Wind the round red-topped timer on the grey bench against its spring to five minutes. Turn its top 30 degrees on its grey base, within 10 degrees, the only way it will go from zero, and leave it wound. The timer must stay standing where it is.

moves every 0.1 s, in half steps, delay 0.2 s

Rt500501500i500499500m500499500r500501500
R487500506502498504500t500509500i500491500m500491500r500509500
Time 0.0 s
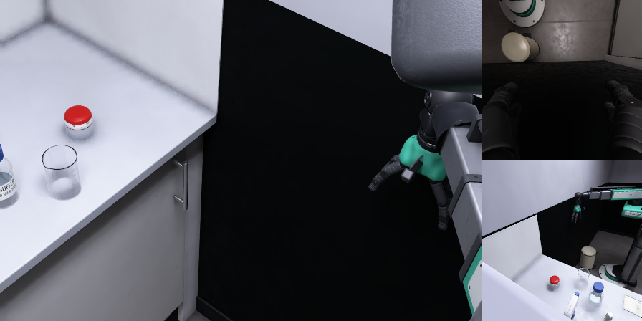C545 R597733466500600500421500561126t518426647i518574647m482574647r482426647e597671441

R467500515505494506500t500512500i500488500m500488500r500512500
R446500522509490509500t500511500i500489500m500489500r500511500
R428498530512486512500t500508499i500497499m500497499r500503499
R415496536515484515500t500504500i500496500m500496500r500504500
R410494538515482515500t500498501i500493501m500493501r500507501
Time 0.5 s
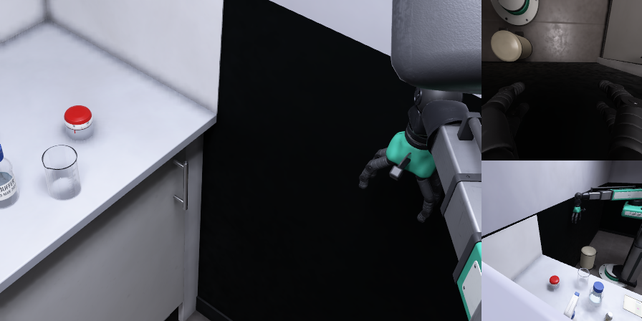C545 R587733469494600505418493556107t518439647i518561647m482561647r482439647e593671441

R407492537515482515500t500512503i500472501m500472501r500528501
R405492538515480513500t500501500i500499500m500499500r500501500
R405490538516480512500t500514499i500482499m500482499r500518499
R405490538516480511500t500495497i500513498m500513498r500487498
R406488535515480509500t500495499
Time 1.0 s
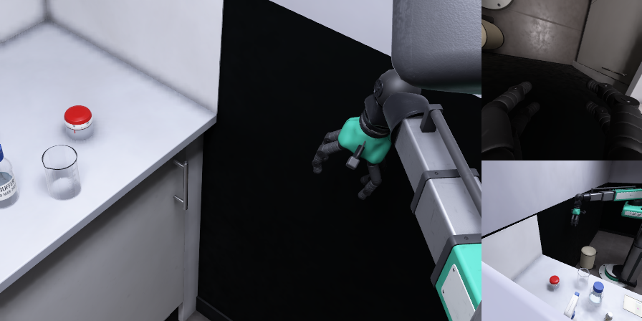C545 R561731480480597516411475539085t518446648i518547648m482547648r482453648e579671445

R406488535517478508500i500514499m500514499r500486499
R406488535517478508500
R407490537516478506500
R404490536515478504500
R404490534516478502500
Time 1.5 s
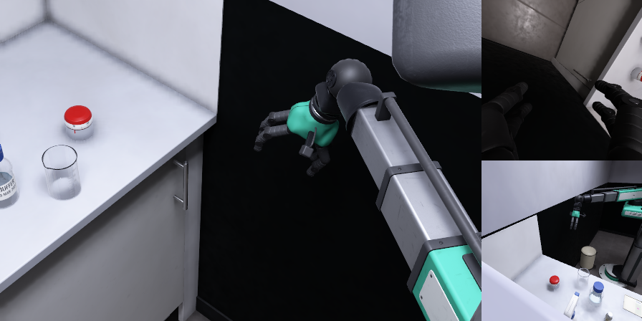C545 R535728490469592525408464516100t518442647i518557647m482557647r482443647e562671450

R404490536515476500500
R405492538515476500500
R404492536514476498500
R404492536514476498500
R405494538514476496500
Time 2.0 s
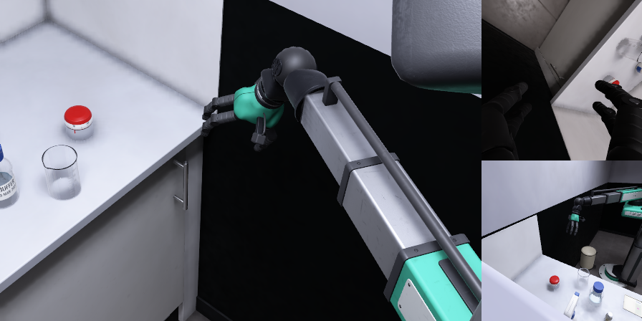C545 R508725500462588530407464489100t518442647i518558647m482558647r482442647e542671457

R405496538515474493500
R405496538515474493500
R405496538515474493500
R404498540514474492500
R405498542514474492500
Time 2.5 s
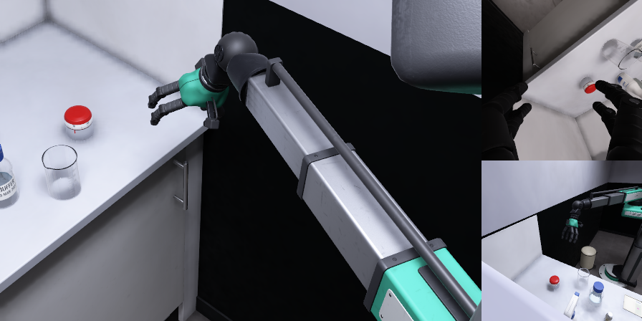C545 R481724510459586532412472463100t518442647i518558647m482558647r482442647e519671467

R405498542514474492500
R408498543514474492500
R408498543514474492500
R408500545513474490500
R412500544511476491500
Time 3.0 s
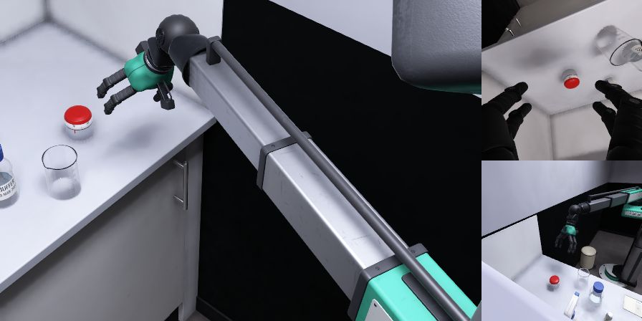C545 R455724522459585533422486439100t518442647i518558647m482558647r482442647e495671479

R420500542512478492500
R437498535510482493500
R454498525506486495500
R473498514504492498500
R489500505
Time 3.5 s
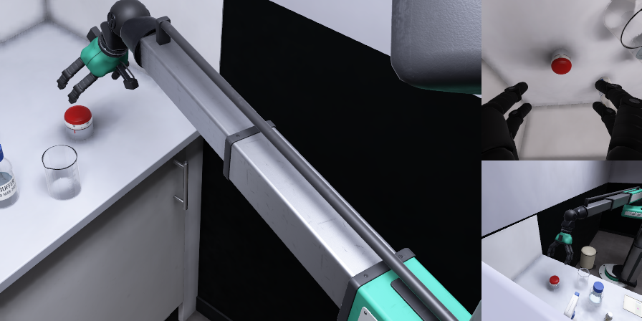C545 R433724533459585533436499423100t518442647i518558647m482558647r482442647e474671491

R498500501
R500500500500500500500
hold
R500504500
R500516500e502516499
R500530500e502530499
R500544500e499538503
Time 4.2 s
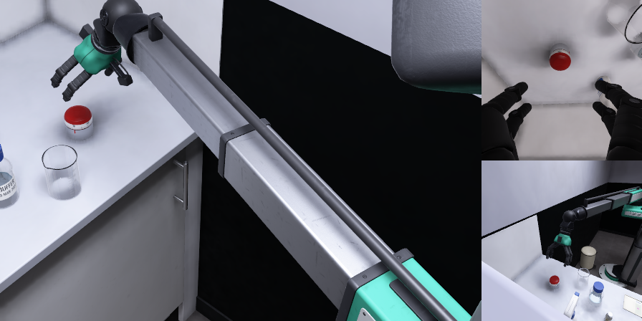C545 R431724534458585533438500422100t518442647i518558647m482558647r482442647e470672493

R500554500e495544504
R500556500e495544504
R500554500e497544503
R500552500e498542501
R500550500e500542500
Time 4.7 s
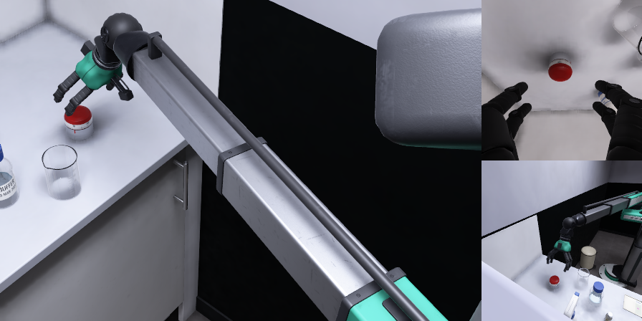C545 R431735534459586532438500422100t518442647i518558647m482558647r482442647e470682493

R500552500e500542500
R500550500e500542500
R500548500e502542499
R500538500e506542495
R500522500e505526496
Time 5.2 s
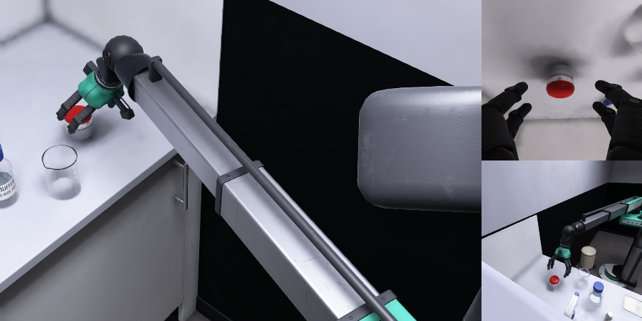C545 R431747534459586532438500422100t518442647i518558647m482558647r482442647e470695493

hold
hold
R488504512498500496500t500506500i500496500m500496500r500504500
R473510523495500494500t500513500i500488500m500488500r500512500
R468512527494500492500i500488500m500488500r500512500
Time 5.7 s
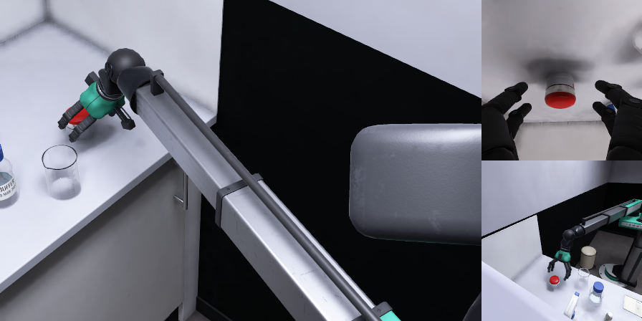C545 R431753534458585533438500422100t518442647i518558647m482558647r482442647e470700493

R473508523495500494500i500488500m500488500r500512500
R481506515496500495500t500503500i500488500m500488500r500512500
R487504510t500503500i500488500m500488500r500512500
R494502505t500505500i500488500m500488500r500512500
Rt500507500i500488500m500488500r500512500
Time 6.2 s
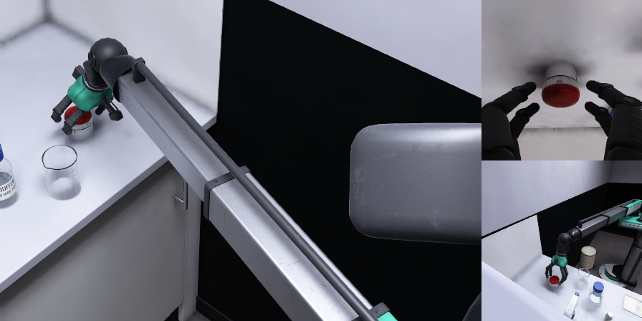C545 R424755540464589529438500422072t518455647i518543647m482543647r482457647e461700501

Rt500511500i500488500m500488500r500512500
Rt500512500i500501500m500495500r500505500
R500500500t500501500i500502500m500495500r500499500
R499500498499500498500t500504499i500489497m500493498r500508498
R497504499498500496500t500512496i500473492m500480493r500521493
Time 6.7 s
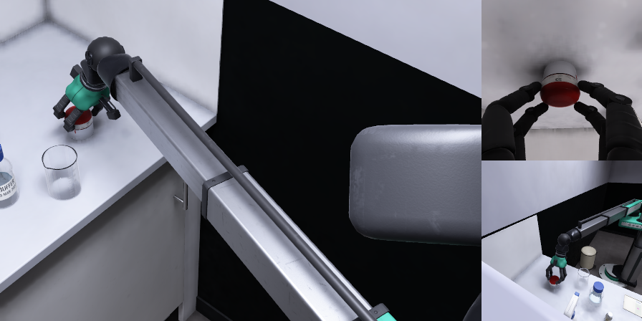C545 R424755540464589529438500422052t518464647i518532647m482526647r482471647e460701502

R498506501496500495500t500523494i500464487m500470488r500533488
Rt500525493i500464486m500470487r500534486
R501504502i500465487m500471488r500533487
R501504502499500498500
hold
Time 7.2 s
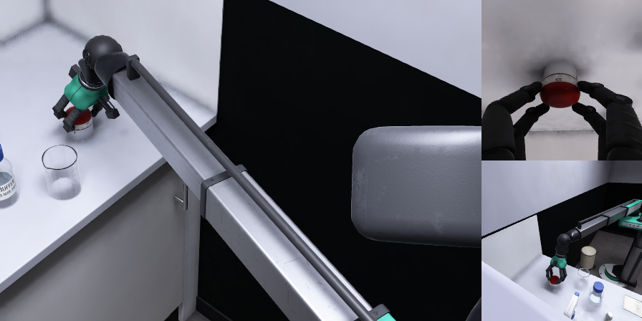C545 R423755540466590528438500422049t519465646i518530646m482524646r482472646e458701503

hold
R501504502499504498500
R501504502499510498500
R500504500497518499500
R500504500497524499500
R498504501499530498500
R498504501499532498500
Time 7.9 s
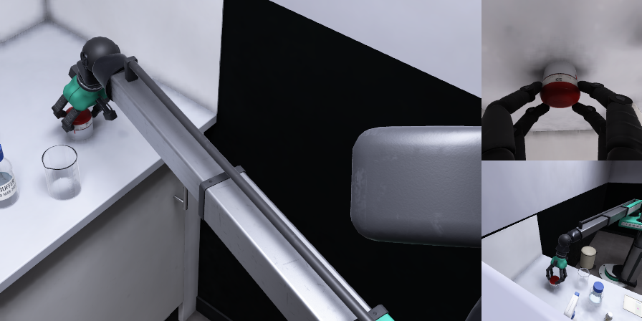C545 R423755540467590530432500426049t519465646i518530646m482524646r482472646e457701501

R498504501497534499500
R498504501497534499500
R498504501499532498500
R498504501497528499500
R500504500497522499500
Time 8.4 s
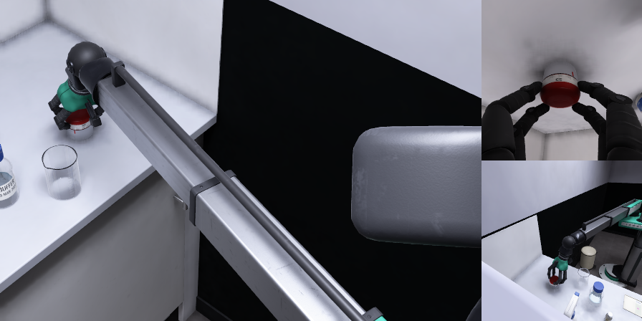C545 R423755540478590538414500449049t519465646i518530646m482524646r482472646e451701497

R500504500499516498500
hold
hold
R500502500500502500500t499518496i500473492m500477492r500525492
R500500500501502502500t500506499i500490498m500492498r500509498
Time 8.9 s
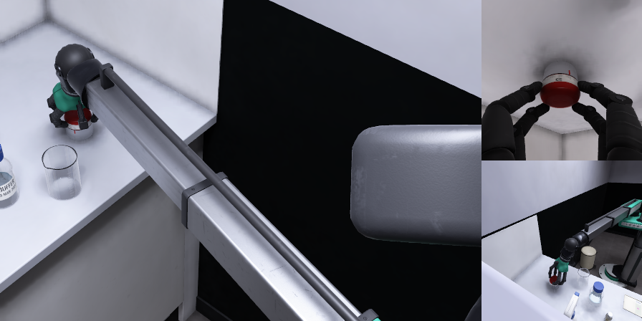C545 R423755540485590541406501465049t519465646i518530646m482524646r482472646e447700495

R500500500503500501500t500499500i500501500m500501500r500499500
R500498500503500501500t500498500i500502500m500502500r500498500
Rt500497500i500503500m500503500r500497500
Rt500496500i500503500m500504500r500496500
Rt500488500i500514500m500519500r500483500
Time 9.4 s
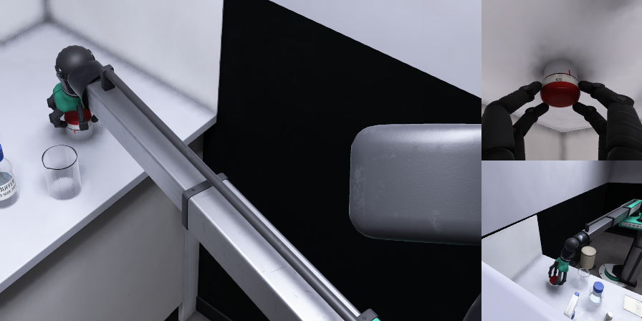C545 R423755540484589543406500465053t519463646i518532646m482525646r482471646e448701494

Rt500481500i500520500m500526500r500477500
Rt499485500i500519500m500524500r500479500
R500492500t499493500m500515500e500492500
R500478500r500495500e500478500
R500460500t500501500e501464497
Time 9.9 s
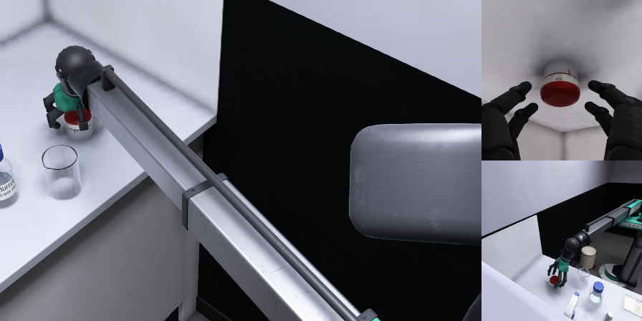C545 R423755540484589543406500466089t519445647i518550647m482548646r482450647e448700494

R500448500e502458495
R500444500e503456492
R500446500e502456495
R500446500e503458497
R500448500e501458497
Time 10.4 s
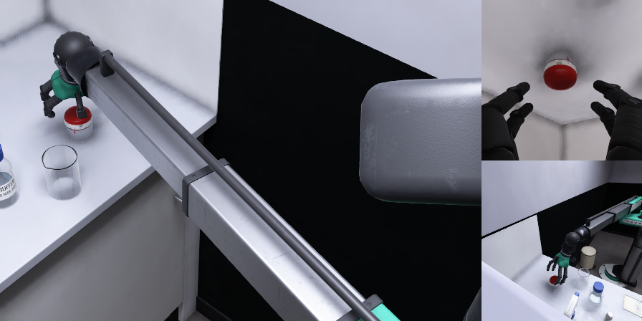C545 R423745540484588544406500466094t518445647i518555647m482555647r482445647e448691493

R500448500e502458499
R500452500e501458502
R500464500e499460507
R500480500e498478505
hold
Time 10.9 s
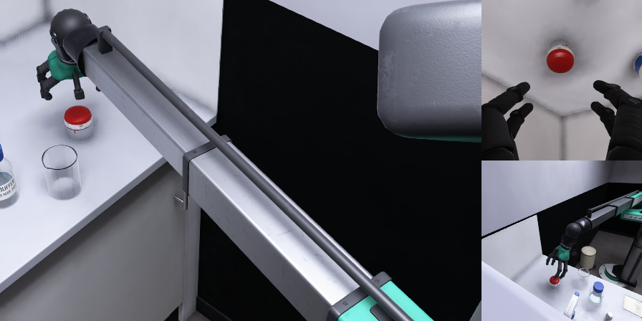C545 R423733540484588544406500466094t518445647i518555647m482555647r482445647e448678493

hold
hold
hold
hold
hold
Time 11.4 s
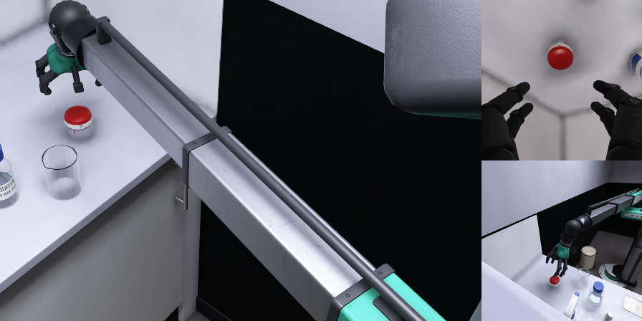C545 R423730540484589543406500466094t518445647i518555647m482555647r482445647e448676494

hold
hold
hold
hold
hold
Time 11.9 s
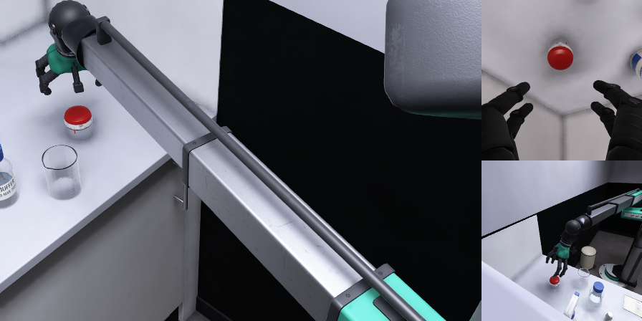C545 R423730540484589543406500466094t518445647i518555647m482555647r482445647e448675494

hold
hold
hold
hold
hold
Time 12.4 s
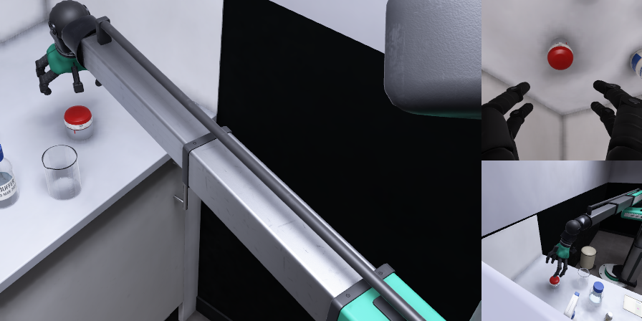C545 R423730540484589543406500466094t518445647i518555647m482555647r482445647e448675494

hold
hold
